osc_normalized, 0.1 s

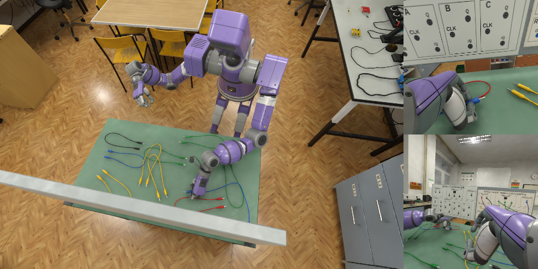R 373 -339 230, 22 63 -75, 88 19 43, 10, tips 18 30 107, 18 65 108, 6 43 74, -10 41 66. L 667 3 17, 28 -41 -87, -91 -41 -10, 0, tips 17 -35 106, 19 -56 109, 7 -45 63, -10 -43 56. Base. Camera 830 182 1018, -44 -23 -87, -39 92 -4

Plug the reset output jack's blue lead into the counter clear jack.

[0.000, 0.000, 0.000, 0.000, 0.000, 0.000, 0.80, 0.000, 0.000, 0.000, 0.000, 0.000, 0.000, 0.000, 0.000, 0.000, 0.000, 0.000, 0.000, -0.001, -0.001, 0.057, 0.000, 0.000, 0.000, 1.00, 0.000, 0.000, 0.000, 0.000, 0.000, 0.000, 0.000, 0.000, 0.000, 0.000, 0.000, 0.000, 0.000, 0.000, 0.000]
